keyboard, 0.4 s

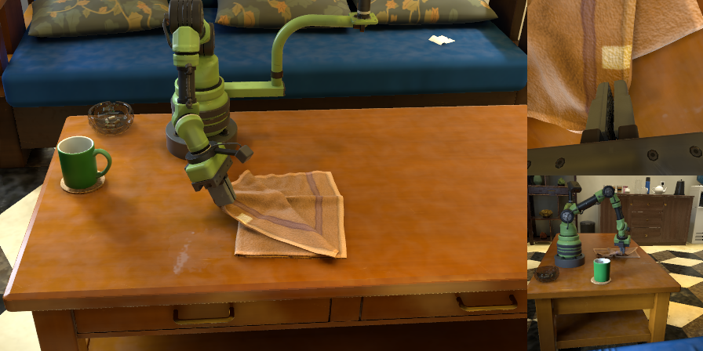R -71 804 1158, 40 91 -11, -30 1 -95, 4. Camera 866, 1 54 84, 100 -1 0

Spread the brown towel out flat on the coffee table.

> a63 s1 e11 x1
